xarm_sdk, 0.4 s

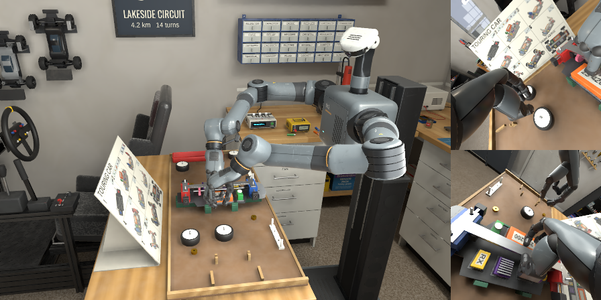R 579 60 87, -1 -6 -100, 14 99 -6, 6, tips 17 29 108, 25 59 109, 6 45 63, -14 43 56. L 589 248 136, 0 0 -100, -100 0 0, 16, tips 17 -31 124, 25 -63 125, 6 -63 124, -13 -40 67. Base. Camera 670 1166 737, -10 -91 -41, -99 10 1
right.set_servo_cartesian([578.9, 59.6, 86.6, -176.5, -0.3, 171.9])
right.set_gripper_position(55)
right.move_thumb(16.9, 29.3, 108.3)
right.move_index(25.0, 59.1, 109.3)
right.move_middle(5.6, 45.0, 63.1)
right.move_ring(-13.6, 43.0, 56.2)
left.set_servo_cartesian([589.5, 248.4, 135.7, 179.9, 0.1, -90.2])
left.set_gripper_position(138)
left.move_thumb(16.5, -30.7, 123.7)
left.move_index(24.9, -62.7, 124.6)
left.move_middle(5.6, -62.8, 124.4)
left.move_ring(-13.1, -40.3, 66.7)
base.move(0.0, 0.0, 0.0)

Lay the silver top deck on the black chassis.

right.set_servo_cartesian([579.1, 59.7, 86.4, -176.5, -0.3, 171.9])
right.set_gripper_position(114)
right.move_thumb(17.0, 23.8, 108.1)
right.move_index(26.1, 65.8, 109.2)
right.move_middle(5.6, 44.0, 66.1)
right.move_ring(-13.6, 42.0, 58.2)
left.set_servo_cartesian([589.4, 248.2, 135.8, 179.9, 0.1, -90.2])
left.set_gripper_position(140)
left.move_thumb(16.6, -30.5, 123.6)
left.move_index(24.8, -62.7, 124.6)
left.move_middle(5.6, -63.1, 124.4)
left.move_ring(-13.2, -40.4, 66.6)
base.move(-0.1, 0.0, 0.0)
